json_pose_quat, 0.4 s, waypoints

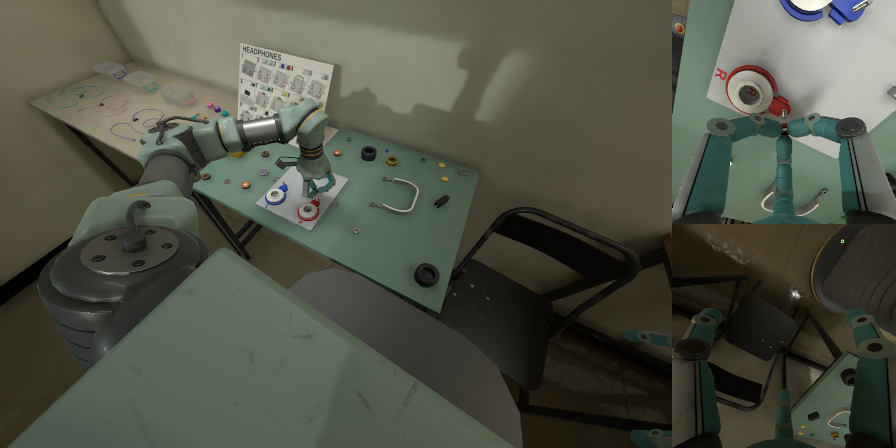R 314 -368 195, 0 0 -100, 0 100 0, 142, tips 0 -82 147, 71 41 147, -71 41 147. L 457 354 60, 1 0 -100, 42 91 0, 9, tips 0 13 133, 10 -6 133, -11 -6 133. Base. Head 33 55. Camera 85 38 586, 47 31 -82, 54 -84 0
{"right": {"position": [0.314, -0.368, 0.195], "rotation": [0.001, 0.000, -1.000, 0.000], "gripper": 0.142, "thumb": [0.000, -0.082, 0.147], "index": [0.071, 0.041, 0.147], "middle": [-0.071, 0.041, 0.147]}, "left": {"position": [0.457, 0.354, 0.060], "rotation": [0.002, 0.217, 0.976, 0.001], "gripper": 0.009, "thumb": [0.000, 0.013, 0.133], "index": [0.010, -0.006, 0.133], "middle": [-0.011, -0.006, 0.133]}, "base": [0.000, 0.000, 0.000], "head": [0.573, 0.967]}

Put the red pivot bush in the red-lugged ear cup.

{"right": {"position": [0.314, -0.368, 0.196], "rotation": [0.001, 0.000, -1.000, 0.001]}, "left": {"position": [0.457, 0.354, 0.041], "rotation": [0.002, 0.217, 0.976, 0.000], "gripper": 0.000, "thumb": [0.000, 0.001, 0.124], "index": [-0.004, 0.003, 0.120], "middle": [0.004, 0.003, 0.120]}}
